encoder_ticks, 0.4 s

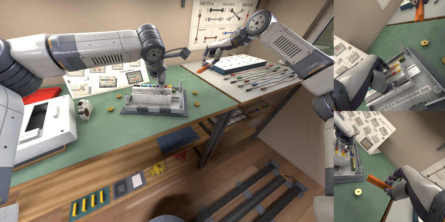R joints 103 44 -77 69 105 -64 -17, 692 -224 143, 18 16 -97, 71 66 25, 6, tips 15 37 124, 24 57 126, 7 59 125, -10 43 56, -22 42 51. L joints 115 20 -97 91 80 -75 68, 595 2 78, 1 -1 -100, -99 11 -1, 24, tips 15 -20 124, 15 -73 125, 6 -45 63, -10 -43 56, -22 -41 51. Torso joints 467. Base. Head -2 41. Camera 133 -3 336, 75 -3 -66, -4 -100 0
3215,2548,1172,2831,3244,1317,1852,6,15,37,124,24,57,126,7,59,125,-10,43,56,-22,42,51,3361,2279,945,3089,2953,1190,2819,24,15,-20,124,15,-73,125,6,-45,63,-10,-43,56,-22,-41,51,467,0,0,2048,2024,2517

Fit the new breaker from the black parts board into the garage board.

3214,2544,1172,2823,3246,1316,1848,0,17,54,117,22,47,122,6,51,121,-10,43,56,-21,41,51,3347,2277,938,3091,2942,1198,2825,9,18,-55,112,20,-38,113,6,-45,63,-10,-42,56,-21,-41,51,466,0,0,2048,2025,2517
